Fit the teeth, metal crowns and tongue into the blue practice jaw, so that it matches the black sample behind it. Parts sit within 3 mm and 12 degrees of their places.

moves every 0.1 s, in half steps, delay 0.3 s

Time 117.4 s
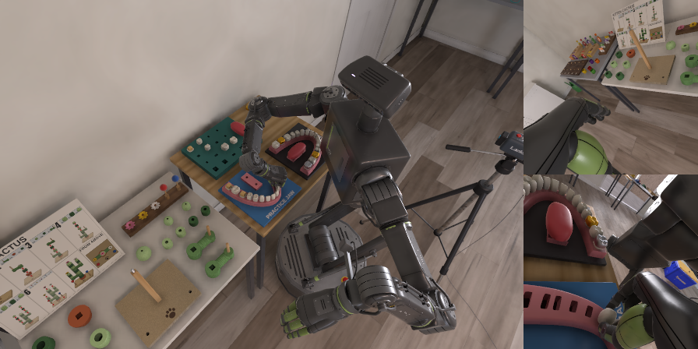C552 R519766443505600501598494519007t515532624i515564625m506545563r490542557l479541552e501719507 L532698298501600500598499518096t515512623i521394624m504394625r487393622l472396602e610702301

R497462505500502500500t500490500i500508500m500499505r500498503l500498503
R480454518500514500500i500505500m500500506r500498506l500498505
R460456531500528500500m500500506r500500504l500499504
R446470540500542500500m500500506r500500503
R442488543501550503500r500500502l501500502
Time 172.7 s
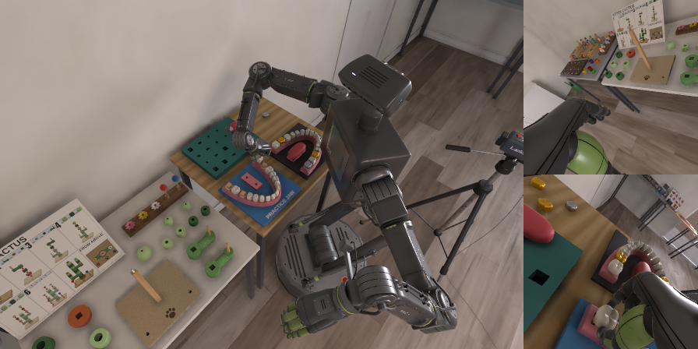C552 R498762476500600499570501571015t515527624i515569625m506545564r490542557l478542551e501688522 L532698298501600500598499518096t515512623i521394624m504394625r487393622l472396602e610701301

R502510504
R503510502
R502508501
R502506501
R501504503
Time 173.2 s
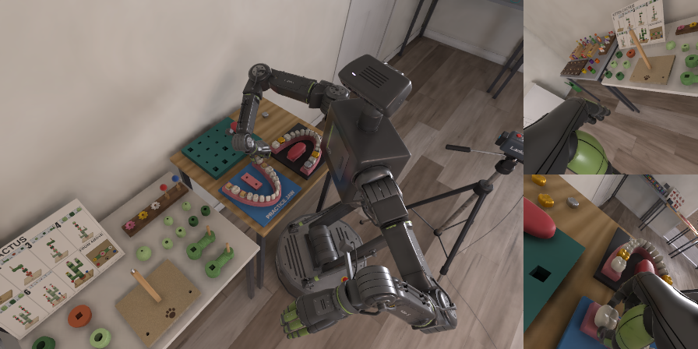C552 R499766476500600499570501571015t515527624i515569625m506545564r490542557l478542551e501690522 L532698298501600500598499518096t515512623i521394624m504394625r487393622l472396602e610701301

R501498503
hold
hold
hold
hold
hold
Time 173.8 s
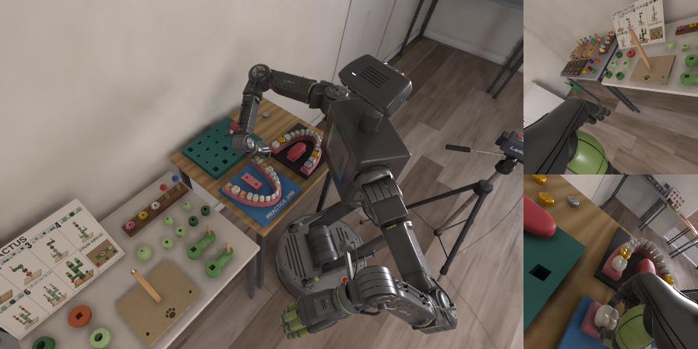C552 R499766476500600499570500571015t515527624i515569625m506545564r490542557l478542551e501691521 L532698298501600500598499518096t515512623i521394624m504394625r487393622l472396602e610701301

Rt501506499i501494499
R502498501t500502500i500498500
R502496501t500499500i500501500
R501492503t500497500i500503500
R501476503t500495500i500505500
R501458506500502500500t500492500i500507500m500499504r500500503l500500502
R497454525500518500500i500504500m500500506r500499504l501498505
R494460547500538500500m500500506r501497505l500499503
R492476558500554500500m500500506r500499506l501498505
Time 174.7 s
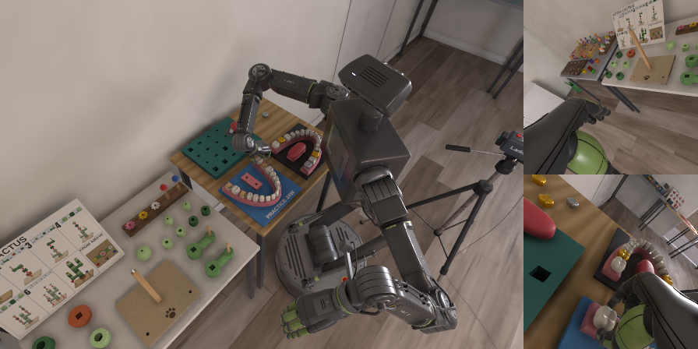C552 R498764476500600499570501571020t515524624i515572625m506545564r490542557l478542551e501690522 L532698298501600500598499518096t515512623i521394624m504394625r487393622l472396602e610701301

R493488556500564500500m500499505
R493496556500566500500r500501503e546500556
R493500556500566500500r500500502l500500502e549500553
R492500555500568500500e549498548
R493498553501566498500
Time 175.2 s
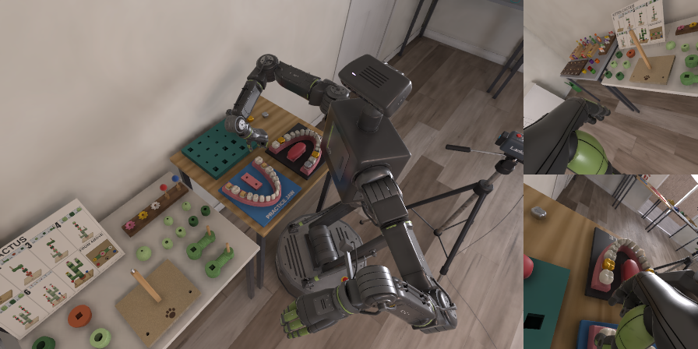C552 R497756488500600499594501535028t515517624i515576625m506543573r490540564l479539558e512687538 L532698298501600500598499518096t515512623i521394624m504394625r487393622l472396602e610701301

R492498555500566500500
R493500556500566500500
R493498556500566500500
R492498555502566501500
R493498553502566501500
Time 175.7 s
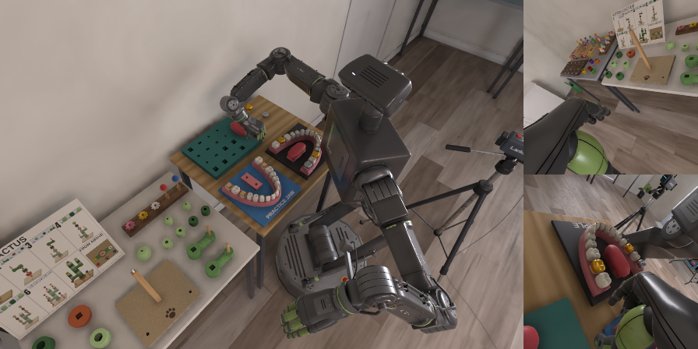C552 R495756501500600500598500479028t515517624i515576625m506543574r490540566l479539559e523687548 L532698298501600500598499518096t515512623i521394624m504394625r487393622l472396602e610701301

R493500553500566500500
R493500553500566500500
R492498555500566500500
R493498553500564500500
R493498553500566500500
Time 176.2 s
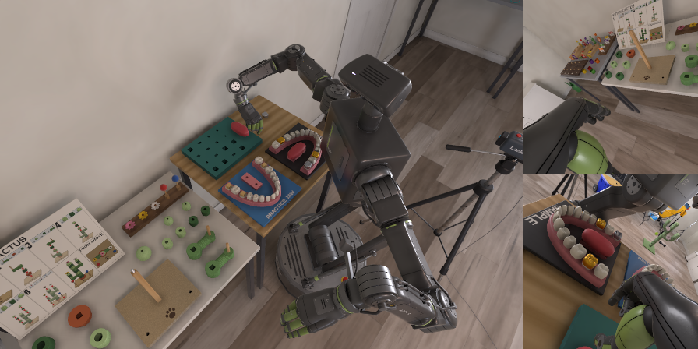C552 R492756518500600500562500422028t515517624i515576625m506543574r490540566l479539559e542689559 L532698298501600500598499518096t515512623i521394624m504394625r487393622l472396602e610701301

R492498555500566500500
R492498555500566500500
R491498552500566500500e558506508
R491500552502566501500e557510505
R491500552502566501500e555508504
